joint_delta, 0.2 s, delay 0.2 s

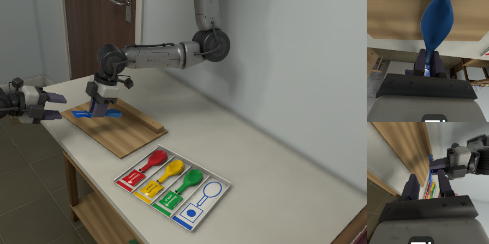R joints -20 62 -70 105 -6 29 92, 19 -198 915, 9 94 -34, 3 34 94, 43. L joints 20 10 -107 106 12 -75 15, 65 -98 891, -2 -29 -96, 100 -5 0, 15. Torso joints 575. Base. Camera 861 -503 1470, -59 58 -56, 64 76 11

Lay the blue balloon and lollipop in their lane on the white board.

R500500500500500499500550 L579523557482601501471485 B500500500
